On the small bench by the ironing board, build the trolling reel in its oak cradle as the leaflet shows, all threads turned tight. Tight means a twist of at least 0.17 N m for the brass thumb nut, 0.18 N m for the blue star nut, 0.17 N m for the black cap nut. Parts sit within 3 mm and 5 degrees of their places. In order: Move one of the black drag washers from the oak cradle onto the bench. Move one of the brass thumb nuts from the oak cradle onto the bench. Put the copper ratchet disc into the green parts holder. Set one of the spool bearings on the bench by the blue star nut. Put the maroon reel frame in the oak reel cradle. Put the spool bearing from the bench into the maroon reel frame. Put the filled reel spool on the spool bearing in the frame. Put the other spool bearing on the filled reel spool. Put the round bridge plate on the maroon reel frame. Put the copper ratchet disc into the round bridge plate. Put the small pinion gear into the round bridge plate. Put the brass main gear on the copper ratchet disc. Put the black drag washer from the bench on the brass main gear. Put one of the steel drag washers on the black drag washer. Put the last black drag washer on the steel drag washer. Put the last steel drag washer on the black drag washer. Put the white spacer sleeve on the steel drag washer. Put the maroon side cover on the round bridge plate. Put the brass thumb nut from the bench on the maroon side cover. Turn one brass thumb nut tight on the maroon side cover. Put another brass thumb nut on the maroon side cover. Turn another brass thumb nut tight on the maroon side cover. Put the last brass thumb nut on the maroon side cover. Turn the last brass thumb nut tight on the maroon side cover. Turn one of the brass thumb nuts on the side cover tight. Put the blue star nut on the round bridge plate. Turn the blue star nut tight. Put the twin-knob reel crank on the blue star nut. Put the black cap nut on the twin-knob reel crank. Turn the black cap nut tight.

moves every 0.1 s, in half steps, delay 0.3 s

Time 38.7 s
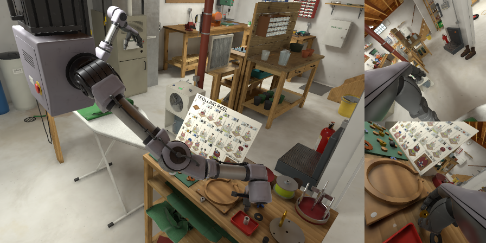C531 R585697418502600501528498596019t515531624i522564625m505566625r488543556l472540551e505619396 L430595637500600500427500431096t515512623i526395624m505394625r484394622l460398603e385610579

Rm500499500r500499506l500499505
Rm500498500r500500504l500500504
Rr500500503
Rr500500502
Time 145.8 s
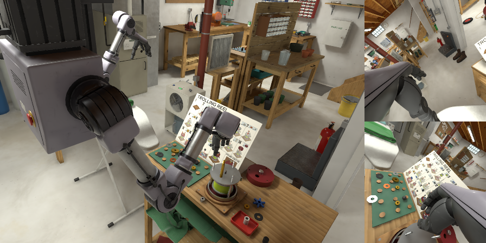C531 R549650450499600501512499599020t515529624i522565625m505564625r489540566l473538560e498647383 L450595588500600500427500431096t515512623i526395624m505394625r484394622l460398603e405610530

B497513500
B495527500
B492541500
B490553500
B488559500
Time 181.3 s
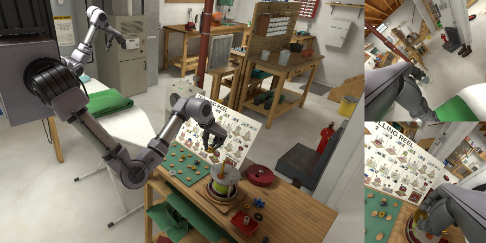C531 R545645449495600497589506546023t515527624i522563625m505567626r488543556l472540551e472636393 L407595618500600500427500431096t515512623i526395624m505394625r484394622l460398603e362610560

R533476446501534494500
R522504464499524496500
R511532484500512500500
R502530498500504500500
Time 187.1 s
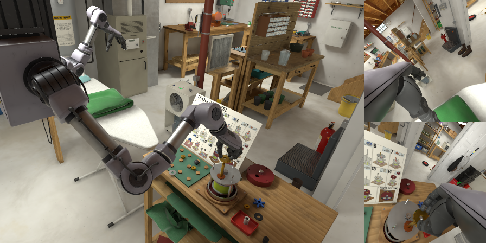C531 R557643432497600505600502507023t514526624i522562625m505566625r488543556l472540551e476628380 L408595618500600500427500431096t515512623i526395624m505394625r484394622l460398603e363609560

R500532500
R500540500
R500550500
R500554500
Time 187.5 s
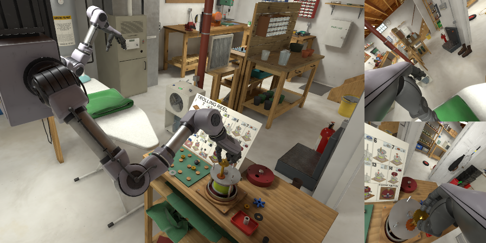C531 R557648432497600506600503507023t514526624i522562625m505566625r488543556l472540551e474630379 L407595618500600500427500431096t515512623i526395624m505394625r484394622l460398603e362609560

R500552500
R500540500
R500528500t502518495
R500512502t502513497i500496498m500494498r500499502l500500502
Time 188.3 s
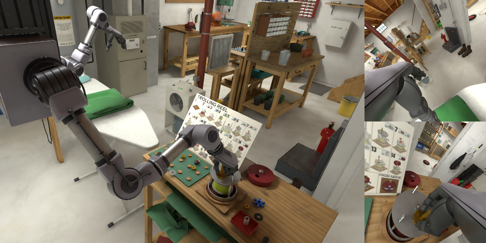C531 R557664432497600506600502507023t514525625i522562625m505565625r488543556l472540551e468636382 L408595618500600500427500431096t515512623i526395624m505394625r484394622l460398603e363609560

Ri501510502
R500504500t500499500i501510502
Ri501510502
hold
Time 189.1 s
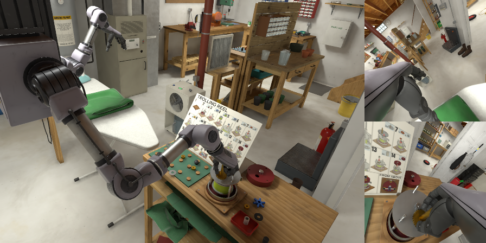C531 R557664432497600506600503507030t515524624i522566624m505570625r489540566l473538559e468636381 L407595618500600500427500431096t515512623i526395624m505394625r484394622l460398603e362610560

R498502500i501507501
R498486498
R500456500i500496500
R502428500i499493499
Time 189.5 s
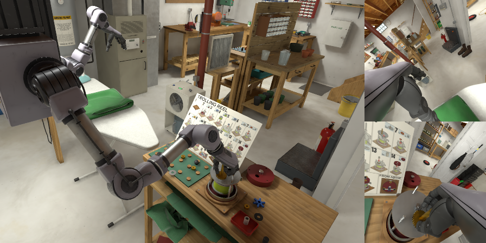C531 R557664432497600506600502507034t515524624i523575626m505570625r489540566l473538559e469636381 L408595618500600500427500431096t515512623i526395624m505394625r484394622l460398603e362610560

R502410500t500502500i500495499m500498500
R502404498t500504500i500495499m500496500
R507410495500496500500t500501500i500499500m500499500
R525460480498484498500t500505499i500496499m500498499r500500499
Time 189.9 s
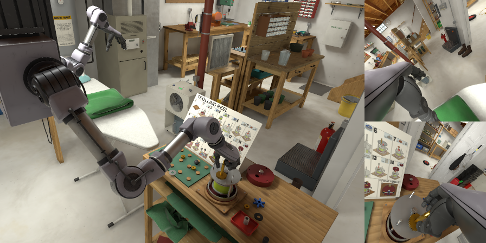C531 R557654432497600506600503507033t515524624i523573626m505570625r489540566l473538559e471633380 L407595618500600500427500431096t515512623i526395624m505394625r484394622l460398603e363609560

R544516460498472498500t500501500i500499500m500498500r500501500
R552548450498466498500t500502500i500496500m500498500r500500501
R554556450497464496500t500504499i500498500m500498499r500501500
R554558450497464496500t500500501i500499500m500499500r500500501
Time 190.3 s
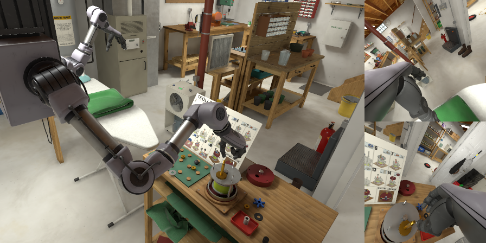C531 R560641429497600504599502515026t515527624i522569625m505567625r489540565l473538559e478625376 L408595618500600500427500431096t515512623i526395624m505394625r484394622l460398603e362609560

R556562448497464496500t500499500
R551568453497468496500i500499501m500501501r500499500
R544582460497472496500i500499500
R528596475499482496500
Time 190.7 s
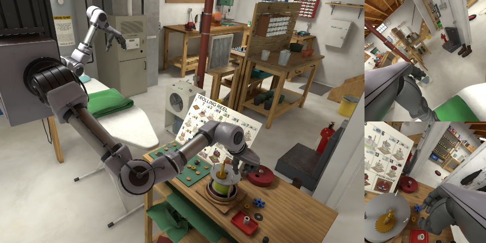C531 R572652419497600502592502540022t515529624i522567625m505565625r489540566l473538559e480618369 L407595618500600500427500431096t515512623i526395624m505394625r484394622l460398603e362609560

R514602487499492496500
R502584498
R500560500
R500534500
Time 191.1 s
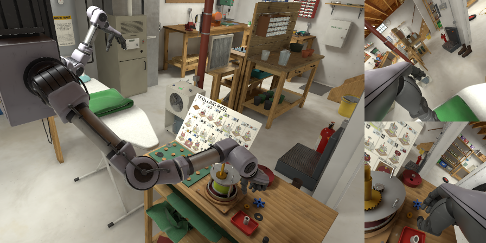C531 R580669412499600501584501555023t515528624i522566625m505566625r489540566l473538559e482620376 L408595618500600500427500431096t515512623i526395624m505394625r484394622l460398603e363610560

R500514500
hold
hold
B501499500
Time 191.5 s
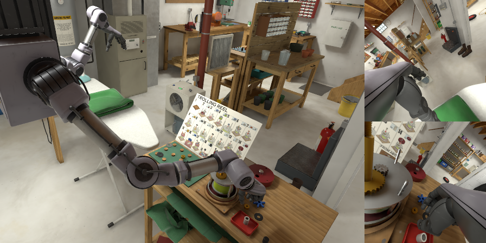C531 R580680412500600500584500555023t515528624i522566625m505566625r489540566l473538559e481624381 L407595618500600500427500431096t515512623i526395624m505394625r484394622l460398603e363610560

B506492500
B515481500
B522471500
B524469500
B519475500
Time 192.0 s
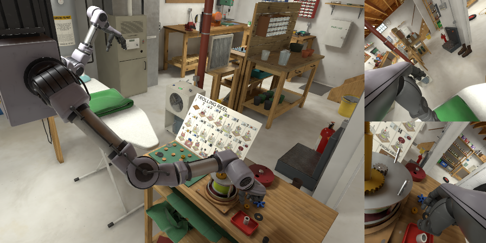C531 R580681412500600500584500555023t515528624i522566625m505566625r489540566l473538559e482624381 L408595618500600500427500431096t515512623i526395624m505394625r484394622l460398603e364609560

B510488500
hold
hold
hold
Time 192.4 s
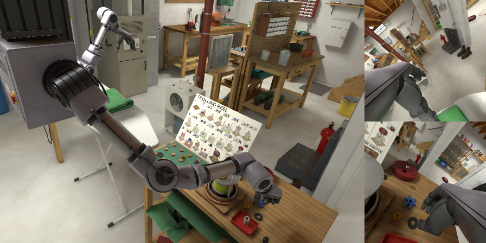C531 R596680409500600500584500555023t515528624i522566625m505566625r489540566l473538559e497624379 L424595616500600500427500431096t515512623i526395624m505394625r484394622l460398603e378610558

hold
hold
R500516500
R500534498
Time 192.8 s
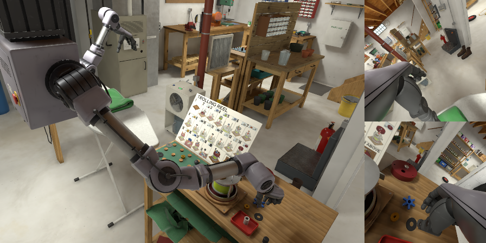C531 R596680409500600500584500555023t515528624i522566625m505566625r489540566l473538559e498624379 L424595616500600500427500431096t515512623i526395624m505394625r484394622l460398603e379609558

R498546500
R500550498
R500552498500498500500
R500546498
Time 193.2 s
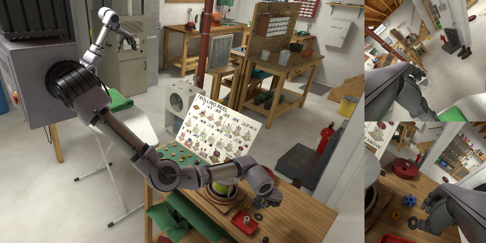C531 R596685409500600500584500555023t515528624i522566625m505566625r489540566l473538559e498625381 L424595616500600500427500431096t515512623i526395624m505394625r484394622l460398603e379610558

R500536500
R500526500
hold
hold
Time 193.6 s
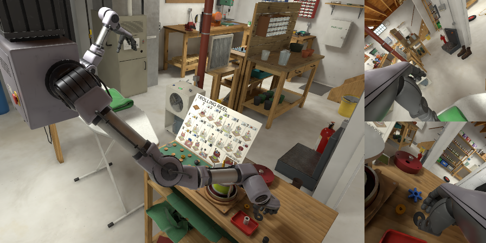C531 R596695409500600500583500556023t515528624i522566625m505566625r489540566l473538559e499625387 L424595616500600500427500431096t515512623i526395624m505394625r484394622l460398603e379610558

hold
R500502500t500501500i500499500m500498500
Rt500504500i500496500m500495500
Rm500495500
Rt500504500i500496500m500494499
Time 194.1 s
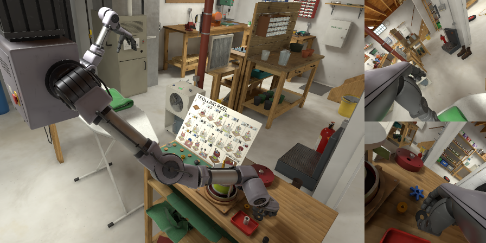C531 R596697409500600500583500555023t515528624i522566625m505566625r489540566l473538559e500625389 L424595616500600500427500431096t515512623i526395624m505394625r484394622l460398603e379610558

Rt500499500i500496500m500499499
Ri500496500
Ri500496500
Ri500495500
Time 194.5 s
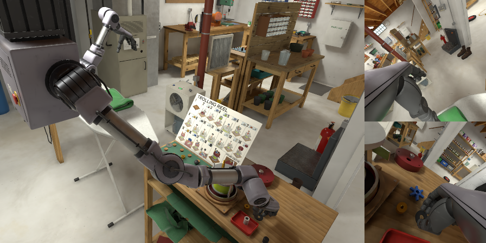C531 R596697409500600500583500555020t515528625i522562625m505564626r489540566l473538559e500625390 L424595616500600500427500431096t515512623i526395624m505394625r484394622l460398603e379609558

Rt500503500i500499500m500499500
Rt501508499i500498499m500497499r500501499l500500499
Rt501512497i500496498m500495498r500500497l500500497
Rt501513496i500495498m500495498
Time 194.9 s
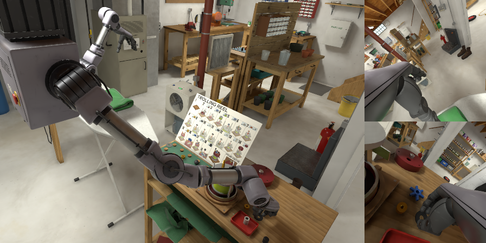C531 R596697409500600500583500555019t515527625i521559626m505563625r489540566l473538559e500625390 L424595616500600500427500431096t515512623i526395624m505394625r484394622l460398603e379610558

Rr500500497
Rr500500497l500500498
Rl500500498
Rr500500497l500500498
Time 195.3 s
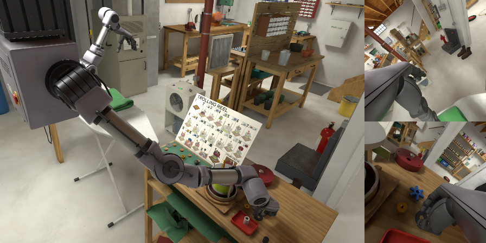C531 R596697409500600500583500555018t514528625i522559625m505563625r489540563l473538556e500625389 L424595616500600500427500431096t515512623i526395624m505394625r484394622l460398603e379610558

Rr500501497l500501498
R498498500
R500482500r500501498l500501498
R502458500
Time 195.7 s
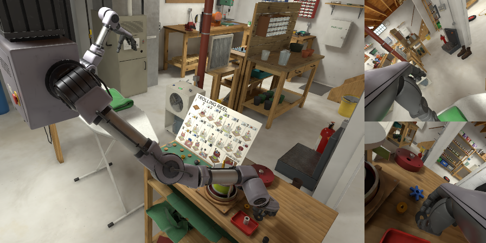C531 R596697409500600500583500555018t514528624i522559625m505563625r489540560l473538554e500625389 L424595616500600500427500431096t515512623i526395624m505394625r484394622l460398603e379610558

R502430500r500501498l500501498
R500410498
R498400500
R494394503500502500500
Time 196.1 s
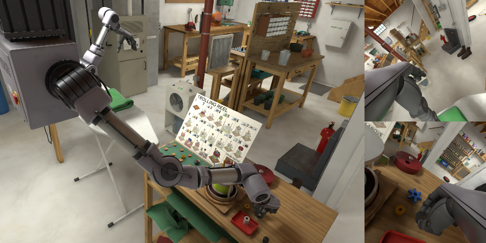C531 R596691409500600500583500555018t514528624i522559625m505563625r488541557l473539552e499625387 L424595616500600500427500431096t515512623i526395624m505394625r484394622l460398603e379610558

R482394511500508500500
R467398520500512502500
R449412531502518502500
R434426540502524502500
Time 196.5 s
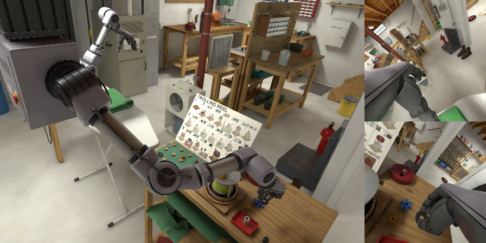C531 R595670409501600499584500554018t514528624i522559625m505563625r488542556l472540551e497622375 L424595616500600500427500431096t515512623i526395624m505394625r484394622l460398603e379609558

R421440548500530502500
R417448551500532502500
R414450553502532502500
R415452551502532502500
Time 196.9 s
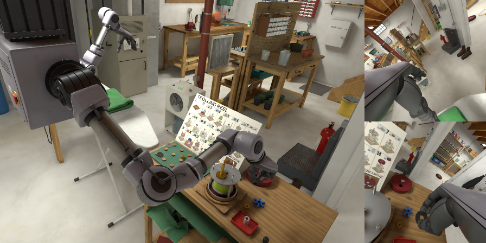C531 R584653416500600500591500542018t514528624i522559625m505563625r488542556l472540551e494617362 L424595616500600500427500431096t515512623i526395624m505394625r484394622l460398603e379609558

R415454551500532502500
R421462548500530502500
R447494533498520502500
R476526516498510502500
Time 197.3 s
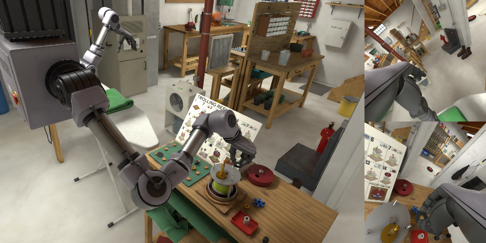C531 R566642427501600500598499519018t514528624i522559625m505563625r488542556l472540551e491620361 L424595616500600500427500431096t515512623i526395624m505394625r484394622l460398603e379609558

R494530503
R498514500
hold
hold
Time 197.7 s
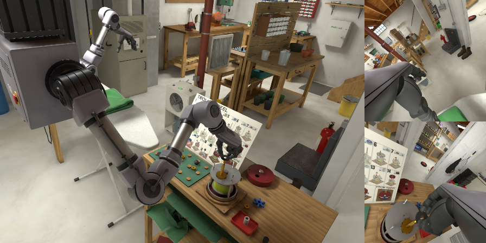C531 R557642432500600500600500507018t514528624i522559625m505563625r488542556l472540551e486634376 L424595616500600500427500431096t515512623i526395624m505394625r484394622l460398603e379610558

hold
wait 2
R502504500504498497500
R502508502508498497500
R500514500
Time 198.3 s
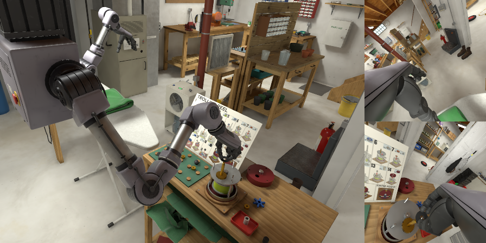C531 R557643432500600500600500507018t514528624i522559625m505563625r488542556l472540551e485635377 L424595616500600500427500431096t515512623i526395624m505394625r484394622l460398603e379610558

R500518502504500499500
R500526500
R500532500
R500540500
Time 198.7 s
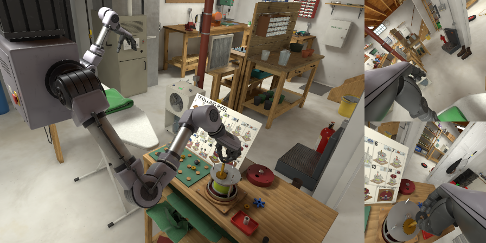C531 R557645433501600503600499508018t514528624i522559625m505563625r488542556l472540551e484634373 L424595616500600500427500431096t515512623i526395624m505394625r484394622l460398603e379609558

R500544500
R498564498
R493584497
R491596495
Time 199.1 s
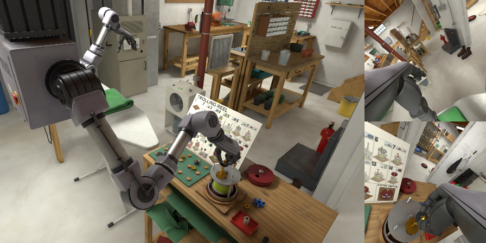C531 R558650433502600505600497508018t513527624i521558625m505562625r488542556l472540551e481636373 L424595616500600500427500431096t515512623i526395624m505394625r484394622l460398603e379609558

R492506501500500500500 L494498501
hold
hold
R500508500
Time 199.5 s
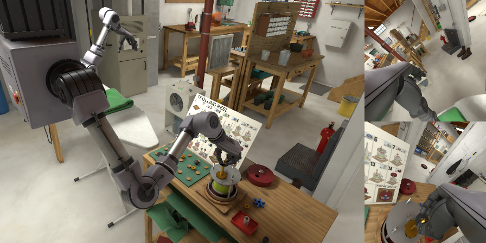C531 R559650433502600504600498508019t513522623i521554623m505559622r488542556l472540551e480637374 L425595616501600500427500431096t515512623i526395624m505394625r484394622l460398603e379609558

hold
hold
R498506500
R498504498
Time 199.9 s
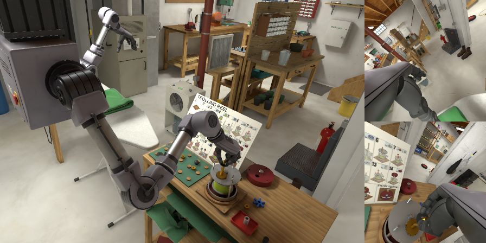C531 R558650433503600504600497508017t513527624i521554624m505562625r488542556l472540551e481637374 L424595616500600500427500431096t515512623i526395624m505394625r484394622l460398603e379609558

R498502498
R498500498
R498498500500500500500
R500490500 L500502500
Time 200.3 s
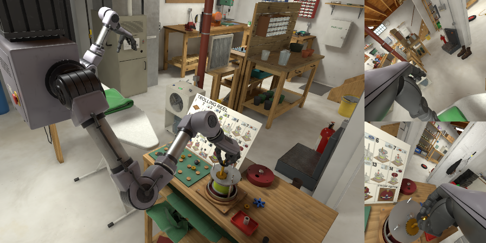C531 R557650433503600505600497508016t514528624i521554624m505563625r488542556l472540551e481637374 L424595616500600500427500431096t515512623i526395624m505394625r484394622l460398603e379609558

R500478500
R502468500
R502466500 L500500500
R502476500
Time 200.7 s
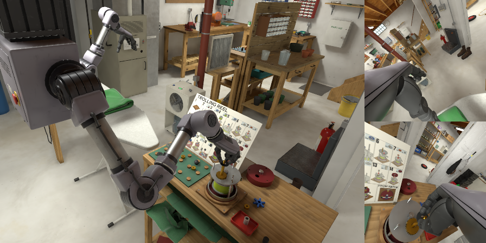C531 R557648433503600505600497508015t514529624i521554624m505565626r488542556l472540551e481636373 L424595616500600500427500431096t515512623i526395624m505394625r484394622l460398603e379609558

hold
hold
hold
R500500500
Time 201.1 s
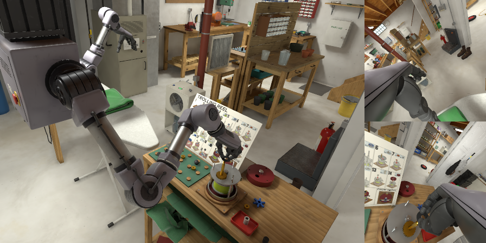C531 R557643433503600505600497508014t515530624i521554624m505566626r488542556l472540551e484634373 L424595616500600500427500431096t515512623i526395624m505394625r484394622l460398603e379609558

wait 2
R494506499502502498500
R490514500501502496500
R492522499
R498522500
R500526500
R500532500
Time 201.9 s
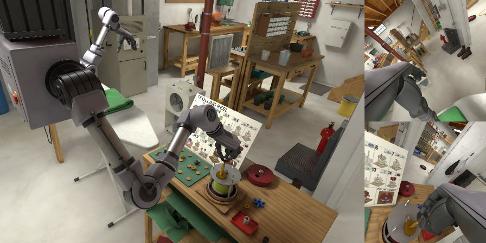C531 R556644433504600505600495507014t515530624i521554624m505566626r488542556l472540551e482634372 L424595616500600500427500431096t515512623i526395624m505394625r484394622l460398603e379609558

R500540500502500500500
R500546500
R500552500
R500552500
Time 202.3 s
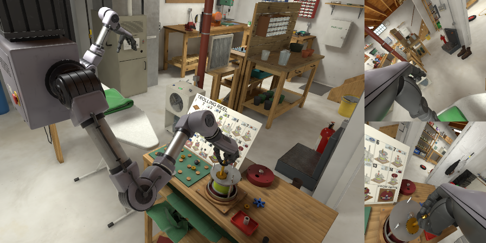C531 R556649433505600505600495507014t515530624i521554624m505566626r488542556l472540551e479637373 L424595616500600500427500431096t515512623i526395624m505394625r484394622l460398603e379609558

R500540500
R500528500r500501500
R500512500t501507499i500503501m500494498r500500502l500500502
Rt501501500i501509501m500498498r500499505l500499504
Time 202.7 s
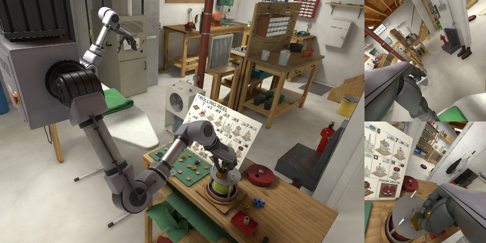C531 R556660433505600506600495507014t514530624i521554624m505566626r488542556l472540551e474640373 L424595616500600500427500431096t515512623i526395624m505394625r484394622l460398603e379609558

Rt501497501i501512502m500501499r500499505l500499504
Rt500496500i501510501r500498507l501498506
Rr500499505l500499505
Rt500498500r500499504l500499504
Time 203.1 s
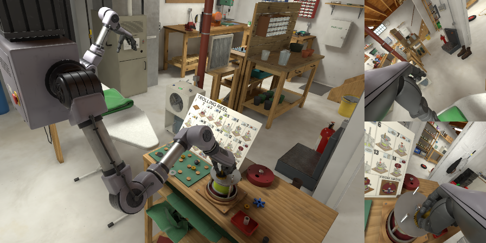C531 R556663433505600506600495507016t515530624i521557624m505566626r488542558l472539553e472642374 L424595616500600500427500431096t515512623i526395624m505394625r484394622l460398603e379609558

Rr500500502
hold
hold
R500476500
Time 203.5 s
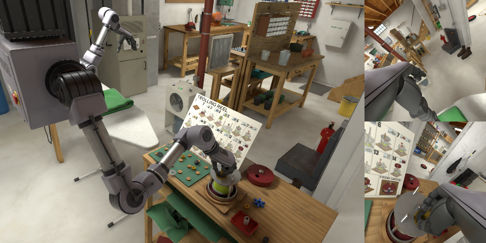C531 R556663433505600506600495507025t515527624i522567625m505567625r489540565l473538560e472642374 L424595616500600500427500431096t515512623i526395624m505394625r484394622l460398603e379609558

R500450500
R502422500
R500410502t500501500i500499500m500499500
R499410504498494500500t500504499i500498499m500498499r500500499l500500499
R497432507498486500500t500501500i500499500m500499500r500500501l500500499
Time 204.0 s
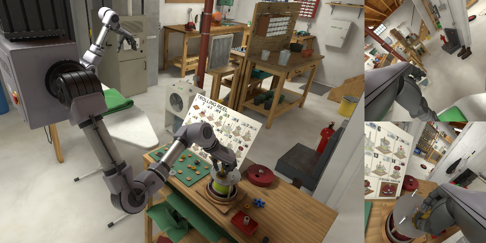C531 R556658433505600506600494507025t515526624i522567625m505567625r489540566l473537560e474640373 L424595616500600500427500431096t515512623i526395624m505394625r484394622l460398603e379609558

R491464510500476500500r500500501l500501500
R490496514500466500500r500500501l500500501
R487514516498462500500
R489516516500462500500
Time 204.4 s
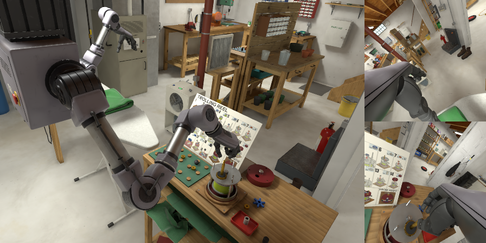C531 R556641434505600506599494512022t515529624i522565625m505565625r489540566l473538559e484633370 L424595616500600500427500431096t515512623i526395624m505394625r484394622l460398603e379609558

R489514516500462500500
R489514516500462500500
R489516518500462500500
R489516516500462500500
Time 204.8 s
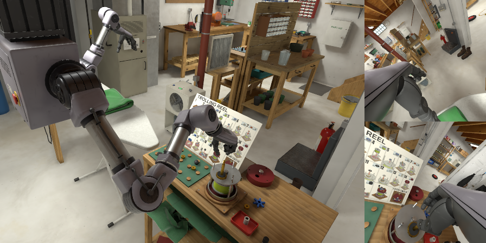C531 R553642437504600506593494537023t515528624i522566625m505566625r489540567l473538560e485626361 L424595616500600500427500431096t515512623i526395624m505394625r484394622l460398603e379609558

R489514516500462500500
R487514516500464500500
R489514518500462500500
R489514518500462500500
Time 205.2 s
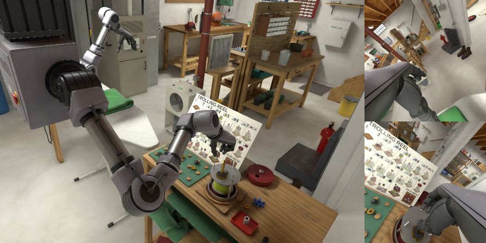C531 R551645440503600506579494561023t515528624i522566625m505566625r489540567l473538560e487620356 L424595616500600500427500431096t515512623i526395624m505394625r484394622l460398603e379609558

R489514516500462500500
R487514516498462500500
R489514516498464500500
R489514518498462500500
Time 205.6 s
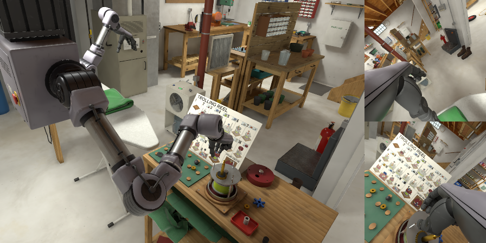C531 R548648444501600506560495580023t515528624i522566625m505566625r489540567l473538560e488619356 L424595616500600500427500431096t515512623i526395624m505394625r484394622l460398603e379609558

R489516516500462500500
R489514518500462500500
R487516516498462500500
R487514518498462498500
